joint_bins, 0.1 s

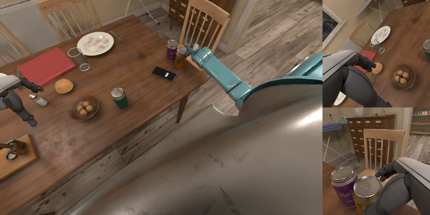R joints 7 34 5 84 2 -41 99, 532 -522 103, 68 19 -71, 26 -97 0, 90, tips 15 -6 124, 21 99 126, 3 99 125. L joints 55 36 -44 120 44 -93 38, 480 140 298, 0 0 -100, -94 34 0, 96, tips 15 12 123, 21 -106 124, 4 -106 125. Torso joints 358. Camera 103 -39 645, 37 -28 -88, -60 -80 0

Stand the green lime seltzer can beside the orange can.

121 136 131 144 134 117 131 241 128 128 128 128 128 128 128 128 128 128 128 128 128 128 128 128 255 128 128 128 128 128 128 128 128 128 128
